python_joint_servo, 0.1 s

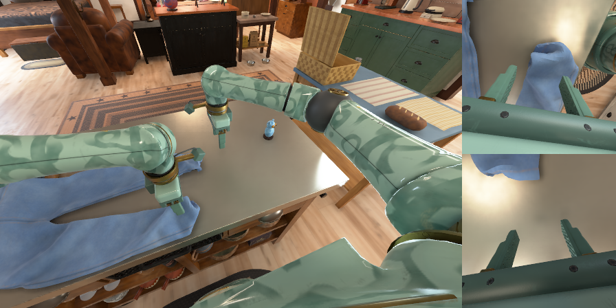R joints 83 23 -79 72 113 -111 -6, 563 -140 987, 0 1 -100, 100 -1 0, 66. L joints 94 20 -101 111 114 -96 30, 378 38 983, 0 0 -100, -100 1 0, 67. Torso joints 369. Base. Head -20 49. Camera 129 -27 1409, 62 -23 -75, -34 -94 0
right.servo_j([1.445, 0.397, -1.386, 1.253, 1.977, -1.935, -0.099])
right.gripper.move(0.066)
left.servo_j([1.647, 0.354, -1.756, 1.945, 1.988, -1.672, 0.529])
left.gripper.move(0.067)
torso.move(0.369)
base.move(0.000, 0.000, 0.000)
head.move(-0.352, 0.851)

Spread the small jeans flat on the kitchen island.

right.servo_j([1.441, 0.394, -1.387, 1.246, 1.974, -1.932, -0.104])
left.servo_j([1.640, 0.354, -1.755, 1.941, 1.986, -1.673, 0.527])
head.move(-0.353, 0.848)
